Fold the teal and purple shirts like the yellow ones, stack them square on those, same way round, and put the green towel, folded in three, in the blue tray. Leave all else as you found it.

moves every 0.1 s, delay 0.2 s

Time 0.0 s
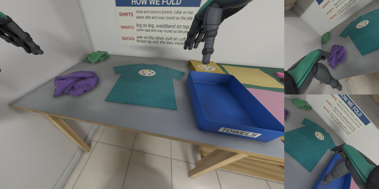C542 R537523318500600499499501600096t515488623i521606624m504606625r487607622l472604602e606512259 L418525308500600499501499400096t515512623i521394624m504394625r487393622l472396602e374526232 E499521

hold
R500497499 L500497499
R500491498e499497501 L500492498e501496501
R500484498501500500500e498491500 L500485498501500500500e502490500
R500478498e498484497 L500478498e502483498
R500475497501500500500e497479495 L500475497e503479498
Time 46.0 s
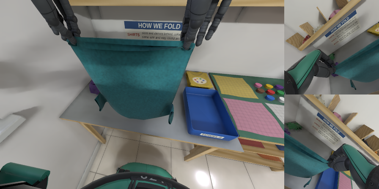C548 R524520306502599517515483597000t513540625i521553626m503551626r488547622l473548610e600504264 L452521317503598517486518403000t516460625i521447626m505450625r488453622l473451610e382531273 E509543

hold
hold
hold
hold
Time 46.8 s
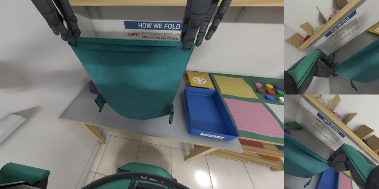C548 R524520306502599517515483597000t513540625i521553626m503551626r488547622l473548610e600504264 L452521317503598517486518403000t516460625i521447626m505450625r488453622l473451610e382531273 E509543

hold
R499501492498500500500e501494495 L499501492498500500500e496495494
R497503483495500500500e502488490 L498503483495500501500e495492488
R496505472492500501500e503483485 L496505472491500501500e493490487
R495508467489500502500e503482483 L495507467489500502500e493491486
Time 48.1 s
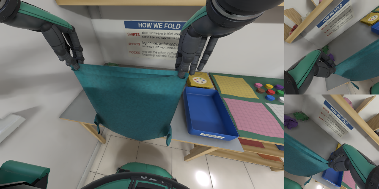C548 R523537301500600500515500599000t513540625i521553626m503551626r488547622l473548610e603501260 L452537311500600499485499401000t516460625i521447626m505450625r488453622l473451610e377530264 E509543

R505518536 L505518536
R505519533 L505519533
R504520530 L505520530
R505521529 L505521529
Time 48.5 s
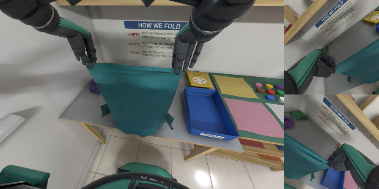C548 R525544315500600500515500599000t513540625i521553626m503551626r488547622l473548610e603507264 L454544325500600499485499401000t516460625i521447626m505450625r488453622l473451610e380533270 E509543

R505522529 L505522529
R504522529 L505523529
R504523529 L504523529
R504523528 L504522529501500499500
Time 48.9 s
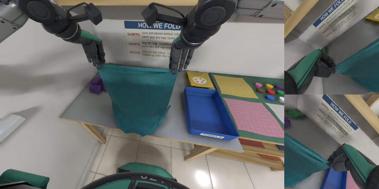C548 R527553327500600500515500599000t513540625i521553626m503551626r488547622l473548610e602512267 L455553337500600499485499401000t516460625i521447626m505450625r488453622l473451610e383537275 E509543

R505523528 L504523528
R504523528 L505523528
R504524528 L505524527
R504524528 L505524528
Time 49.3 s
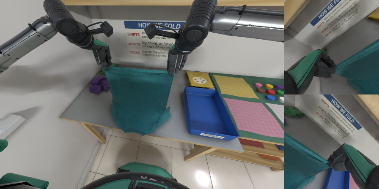C548 R529563338500600500515500599000t513540625i521553626m503551626r488547622l473548610e600517271 L457563348501600499485500401000t516460625i521447626m505450625r488453622l473451610e386541279 E509543

R505523528 L504524527
R504524527e492508508 L504524527
R504524527 L504524527
R503523526 L504524526
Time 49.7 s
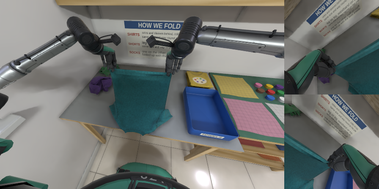C548 R530573349500600500515500599000t513540625i521553626m503551626r488547622l473548610e597522274 L459573359501600500485500401000t516460625i521447626m505450625r488453622l473451610e391546283 E509543

R503519522 L503519522
R502514517 L503514516
R502507509 L502507508
hold
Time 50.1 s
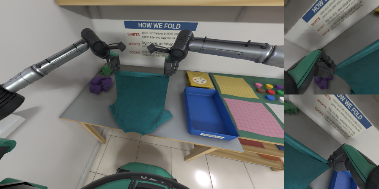C548 R531581357500600500515500599000t513540625i521553626m503551626r488547622l473548610e594525277 L460581368501600500485500401000t516460625i521447626m505450625r488453622l473451610e395549286 E509543

hold
hold
R500499500
hold
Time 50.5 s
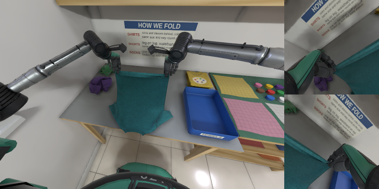C548 R532582358500600500515500599000t513540625i521553626m503551626r488547622l473548610e593526278 L460582369501600500485500401000t516460625i521447626m505450625r488453622l473451610e396549287 E509543

hold
R500498500 L500499500
hold
R500499500
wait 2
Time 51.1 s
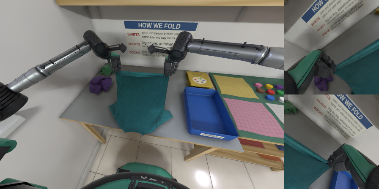C548 R532581359500600500515500599000t513540625i521553626m503551626r488547622l473548610e593526278 L460582369501600500485500401000t516460625i521447626m505450625r488453622l473451610e396549287 E509543

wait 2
R500499499
R500499498 L499499498 B502500500
R500499496 L499499496 B504500500
R499500495 L499500495 B505500500
R499501494 L499501494 B507500500
R499500491 L498500491 B509500500
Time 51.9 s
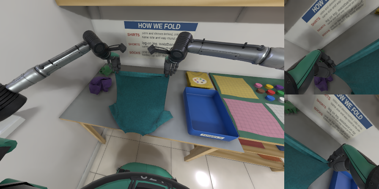C548 R531581357500600501515499599000t513540625i521553626m503551626r488547622l473548610e594526277 L460582368501600500485500401000t516460625i521447626m505450625r488453622l473451610e395549286 E509543

R499499489 L498499490 B511500500
R499500489 L498500489 B512500500
R498500487 L498500487 B513500500
R498500486 L498500486 B514500500
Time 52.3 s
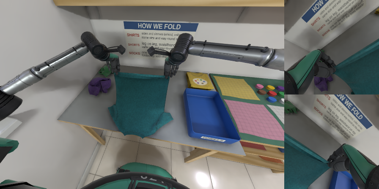C548 R531581353500600501515499599000t513540625i521553626m503551626r488547622l473548610e596526276 L459581364501600501485501401000t516460625i521447626m505450625r488453622l473451610e393549284 E509543

R498500485 L498500485 B516500500
R498499485e506496495 L497499484 B517500500
R497500484e506496495 L498500484 B517500500
R497500484499500500500e506496495 L497500484 B517500500
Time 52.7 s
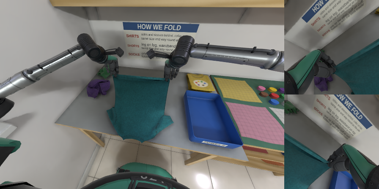C548 R530581347500600501515499599000t513540625i521553626m503551626r488547622l473548610e598525275 L459582358501600501485501401000t516460625i521447626m505450625r488453622l473451610e389548281 E509543

R497500482 L497499483 B518500500
R498500483 L497499483 B518500500
R498500483 L498500484 B518500500
R498499484 L498500484 B517500500
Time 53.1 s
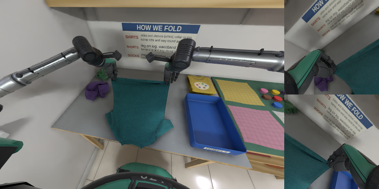C548 R529581341500600500515500599000t513540625i521553626m503551626r488547622l473548610e600525273 L457581351501600501485501401000t516460625i521447626m505450625r488453622l473451610e386547277 E509543

R497499484 L497500484 B516500500
R497499485 L497500485 B515500501
R498500486 L498500486 B515500501
R498500488 L498499487 B514500500
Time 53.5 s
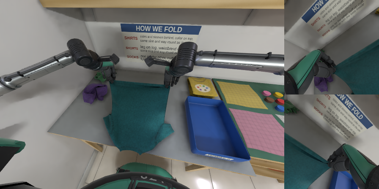C548 R528581334500600500515500599000t513540625i521553626m503551626r488547622l473548610e601525271 L456582345501600500485500401000t516460625i521447626m505450625r488453622l473451610e383546272 E509543

R499500489 L499500489 B512500500
R499500490 L499500490 B510500500
R499499491 L498499491 B508500500
R498499492 L498498492 B507500500
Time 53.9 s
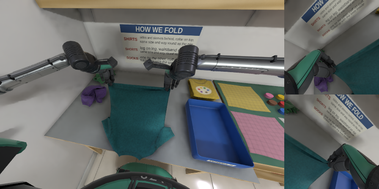C548 R527581330500600500515500599000t513540625i521553626m503551626r488547622l473548610e602525270 L456582340501600500485500401000t516460625i521447626m505450625r488453622l473451610e381544269 E509543

R499499494 L499499495 B505500500
B503500500
L500500499
hold
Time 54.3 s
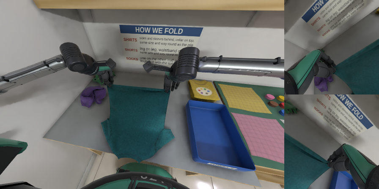C548 R527581328500600500515500599000t513540625i521553626m503551626r488547622l473548610e603525270 L456582338501600500485500401000t516460625i521447626m505450625r488453622l473451610e380544268 E509543

hold
hold
R500500500
hold
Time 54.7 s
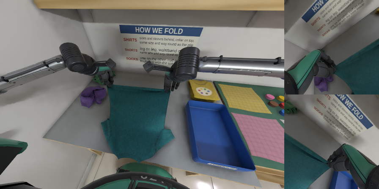C548 R527581328500600500515500599000t513540625i521553626m503551626r488547622l473548610e603525270 L455582338501600500485500401000t516460625i521447626m505450625r488453622l473451610e380544268 E509543

hold
R500500500 L500500500
R501504504 L501504504
R502510510 L502510510
R502517518 L503517518
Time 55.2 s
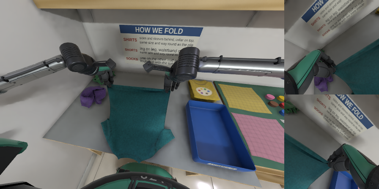C548 R527581328500600500515500599000t513540625i521553626m503551626r488547622l473548610e603525270 L455582338501600500485500401000t516460625i521447626m505450625r488453622l473451610e380544269 E509543

R502522523 L503521523
R503524525 L503524525
R504525524 L503524525
R504524524 L504524524
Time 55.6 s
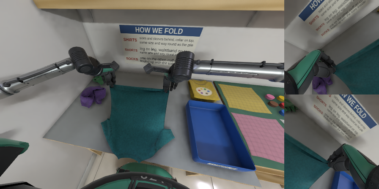C548 R528589335500600500515500599000t513540625i521553626m503551626r488547622l473548610e600529273 L457589346501600500485500401000t515460625i521447626m505450625r488453622l473451610e384549273 E509543

R504524525e490509508 L504523524
R503524525 L504523525
R504524525 L504524525
R504525524 L504525524
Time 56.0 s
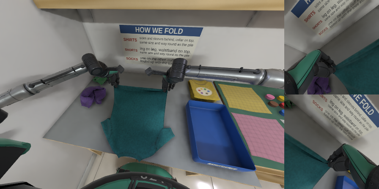C548 R529599345500600500515500599000t513540625i521553626m503551626r488547622l473548610e596533276 L458598356501600500485500401000t515460625i521447626m505450625r488453622l473451610e389554278 E509543

R504525524 L504525524
R504525524 L504525524
R503525524 L504525523
R504526524e484511508 L503525523500500501500
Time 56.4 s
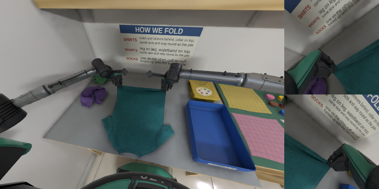C548 R531609355500600500515500599000t513540625i521553626m503551626r488547622l473548610e592539279 L460609366501600500485500401000t515460625i521447626m505450625r488453622l473451610e396559282 E509543

R504526523 L503525523
R504525524501499500500 L504525524
R503525523 L504525523
R503525524 L504525523e522506511
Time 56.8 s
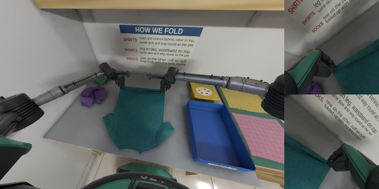C548 R532619364500600500515500599000t513540625i521553626m503551626r488547622l473548610e585544282 L461619375500600499485499401000t515460625i521447626m505450625r488453622l473451610e404563287 E509543

R503525523 L503524522e522505511
R503521519 L503520519e520504509
R502515514 L502515514
R501507507 L502507507
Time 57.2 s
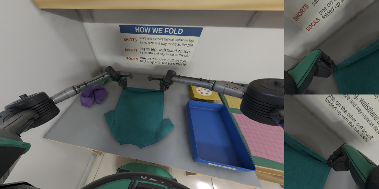C548 R533629374500600500514500599000t513540625i521553626m503551626r488547622l473548610e576550284 L462629384500600499485499401000t515460625i521447626m505450625r488453622l473451610e413566291 E509543

L500502502
hold
R501500500
hold
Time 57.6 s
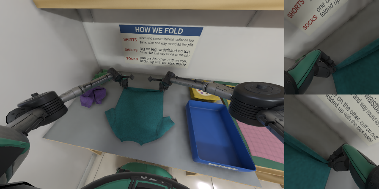C548 R534632376500600500514500599000t513540625i521553626m503551626r488547622l473548610e573552285 L463632387500600500485500401000t515460625i521447626m505450625r488453622l473451610e415566292 E509543

hold
hold
hold
hold
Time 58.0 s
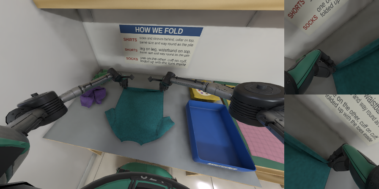C548 R534632376500600500514500599000t513540625i521553626m503551626r488547622l473548610e573552285 L463632387500600500485500401000t515460625i521447626m505450625r488453622l473451610e415566292 E509543

hold
Rt505531485i499483493m501493496r500503500l499503500 Lt503471486i498516493m500506496r499497500l499498500
Rt503512494i500497498m501504499r499511501l496511501 Lt501490495i499502498m499495499r499490501l497488501
Rt502489499i500513500m501513500r499519501l498520501 Lt500512500i501483501m499487500r499481501l498480501
Rt501480500i499518500m501517500r500520500l500521500 Lt500521501i502483500m500482501r499474501l500480500
Rt501476500i499520498m501515499r501513499l502514499 Lt500524501i501483499m500485500r501481500l501488499
Rt500485500i500512499m500511500r501508499l501507499 Lt500514500m500488500r501491498l501493499
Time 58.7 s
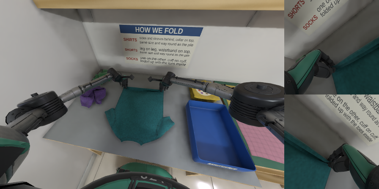C548 R534632376500600500514500599006t515538624i521559626m504560625r487560623l470563611e573552285 L463632387500600500485500401008t515463624i521438626m504441625r487440623l470436611e415566292 E509543

Rt500495500i500505499r500506499l501505499 Lt500504500i500497500l501495499
Ri500500501 Lt500499500m500497500r500500499
Rt500501500
Rt500501500i500499500 Ll500499500
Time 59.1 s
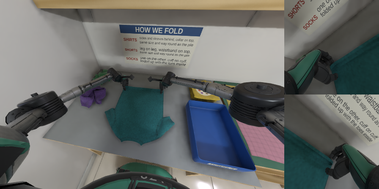C548 R534632376500600500514500599040t515519624i521574625m504573625r488572621l472574609e573552285 L463632387500600500485500401040t515481625i521426625m504427625r487427621l472426609e415566292 E509543

R500499501t500501500 L500500501
R500500504 L500500504
R501500509 L501500508
R502500513 L502499513
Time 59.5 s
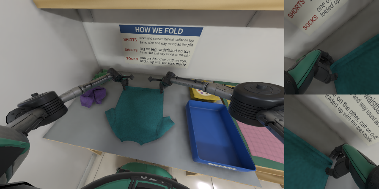C548 R534632377500600500514500599038t515520624i521573625m504574625r487574621l472576609e573552285 L463632388500600500485500401038t515480625i521427626m504427625r487426621l472424609e416566293 E509543

R502498516 L503498516
R502497517 L503496517
R502495516 L503495516
R503493514 L503493514
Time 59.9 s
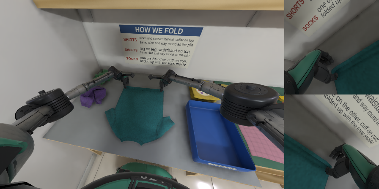C548 R535632383500600500514500599038t515520624i521573625m504574625r487574621l472576609e566554286 L463632393500600500485500401038t515480625i521427626m504427625r487426621l472424609e422565296 E509543

R502491510 L502492510
R501489505 L501489505
R500487501 L500487500500500500500
R500485498 L499485498
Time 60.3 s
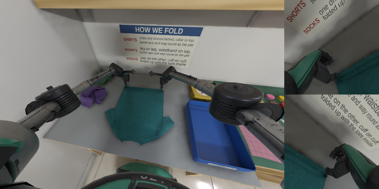C548 R535629387500600500514500599038t515520624i521573625m504574625r487574621l472576609e561553287 L464629398500600500485500401038t515480625i521427626m504427625r487426621l472424609e427563298 E509543

R499483497 L499483497
R500482497 L499482496
R500482496e512486501 L499481496
R499481496 L500481496
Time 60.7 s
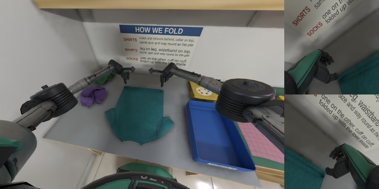C548 R535623386500600500514500599038t515520624i521573625m504574625r487574621l472576609e566550287 L464622397500600500485500401038t515480625i521427626m504427625r487426621l472424609e423562298 E509543

R500483496 L499483497
R499487497 L500488497
R500492498 L499493498
R500496499 L500496499
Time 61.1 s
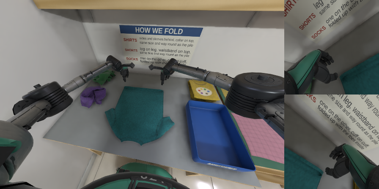C548 R535616385500600500515499599038t515520624i521573625m504574625r487574621l472576609e570546287 L464616396500600500485500401038t515480625i521427626m504427625r487426621l472424609e420560298 E509543

hold
hold
hold
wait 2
R499500500
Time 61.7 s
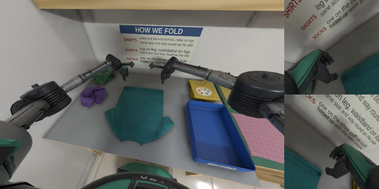C548 R535615385500600500514500599038t515520624i521573625m504574625r487574621l472576609e570545287 L464615395500600500485500401038t515480625i521427626m504427625r487426621l472424609e419560297 E509543

hold
R499500499
R500500499
hold
hold
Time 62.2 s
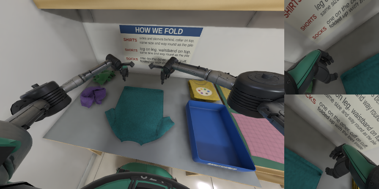C548 R535616385500600500514500599038t515520624i521573625m504574625r487574621l472576609e570545287 L464615395500600500485500401038t515480625i521427626m504427625r487426621l472424609e420560297 E509543

R498502497 L501502497
R496504493 L501504492
R494506487 L502506486
R492507484 L502507482
R491508482 L503507480e484503492
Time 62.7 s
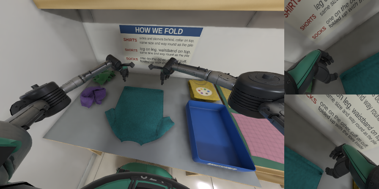C548 R534617383500600500514500599038t515520624i521573625m504574625r487574621l472576609e572545286 L464617393500600500485500401038t515480625i521427626m504427625r487426621l472424609e417561296 E509543

R490508481 L503508480
R490508482 L503508481
R490508482e505498498 L503508481
R491509483 L502509481
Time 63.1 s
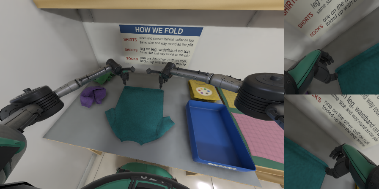C548 R530619376500600501514499599038t515520624i521573625m504574625r487574621l472576609e576546285 L465619386500600500485500401038t515480625i521427626m504427625r487426621l472424609e412562293 E509543

R492509484 L502509482
R493512484 L501512483
R495512486 L501511486
R497513488 L500513488
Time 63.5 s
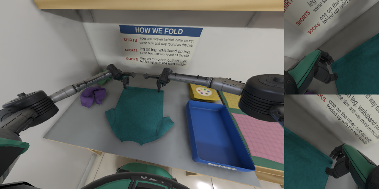C548 R527624369500600500514499599038t515520624i521573625m504574625r487574621l472576609e578547285 L466624378500600500485500401038t515480625i521427626m504427625r487426621l472424609e408565289 E509543

R498515490 L499515490
R499518492 L499518492
R499518496 L499518496
R501515504 L501515504
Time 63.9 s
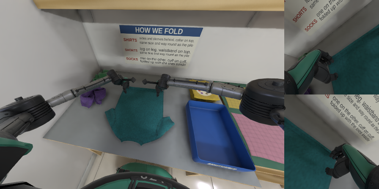C548 R525630365500600500515500599038t515520624i521573625m504574625r487574621l472576609e578550284 L466629374500600500485500401038t515480625i521427626m504427625r487426621l472424609e406567287 E509543

R502509512 L502510511
R503505518 L503505518
R502502519 L503501519
R502499517e486499505 L503499517
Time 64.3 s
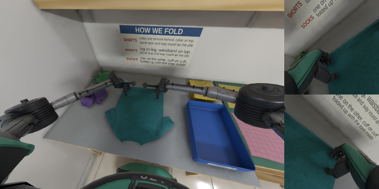C548 R526635367500600500514500599038t515520624i521573625m504574625r487574621l472576609e575553284 L466635376500600499485499401038t515480625i521427626m504427625r487426621l472424609e410569288 E509543

R502499513 L502499512
L501500507
R501500502
L500499500
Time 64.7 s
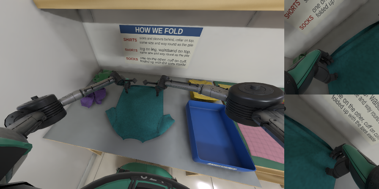C548 R527635373500600500514500599038t515520624i521573625m504574625r487574621l472576609e570553285 L467635382500600499485499401038t515480625i521427626m504427625r487426621l472424609e415568291 E509543

hold
hold
hold
R500499503 L500499503
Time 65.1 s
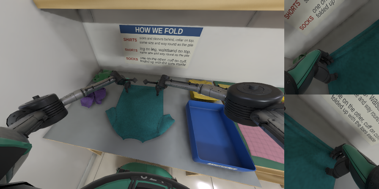C548 R527635374500600500514500599038t515520624i521573625m504574625r487574621l472576609e570553285 L467635382500600500485500401038t515480625i521427626m504427625r487426621l472424609e415568291 E509543

R501498507 L501499507
R502498513 L502498513
R503499516 L503499516
R502498518 L504497518
R503496518 L503496517
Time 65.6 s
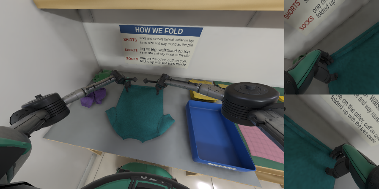C548 R527635377500600500514500599038t515520624i521573625m504574625r487574621l472576609e566554286 L468634386500600500485500401038t515480625i521427626m504427625r487426621l472424609e419568293 E509543

R502492514 L502492514
R501489509 L501490509
R500485504 L501485504
R501483501 L500482500e493492502
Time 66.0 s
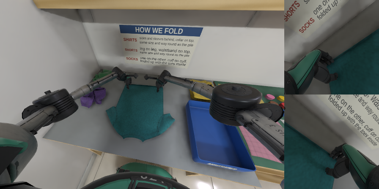C548 R528633383500600500514500599038t515520624i521573625m504574625r487574621l472576609e560554287 L469633392500600499485499401038t515480625i521427626m504427625r487426621l472424609e425566296 E509543

R501480499 L499481498e490491501
R500480498 L499481498
R500483498 L500483499
R499488498 L500488499
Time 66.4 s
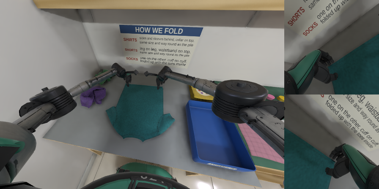C548 R528626384500600500514500599038t515520624i521573625m504574625r487574621l472576609e564550287 L469626393500600500485500401038t515480625i521427626m504427625r487426621l472424609e422563297 E509543

R500494499 L500493499
hold
hold
hold
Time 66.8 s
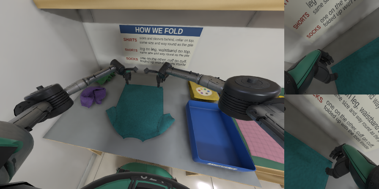C548 R528622383500600500514500599038t515520624i521573625m504574625r487574621l472576609e566549287 L469621392500600500485500401038t515480625i521427626m504427625r487426621l472424609e420562297 E509543

R500499500
L500499500
R500498500e503499502 Le497503501
Re507501503 L500498500e494507502
Re510504504 Le492511502
R500498500e511506504 Le492512503
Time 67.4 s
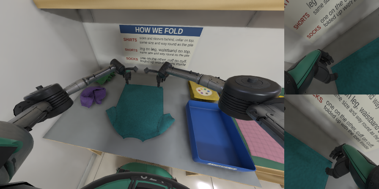C548 R528620383500600500514500599038t515520624i521573625m504574625r487574621l472576609e567548288 L469620392500600500485500401038t515480625i521427626m504427625r487426621l472424609e420562297 E509543

Re512508504 Le492514504
Re513510505 L500498500e491515504
Re513511505 Le490517505
Re513511506 Le491518505
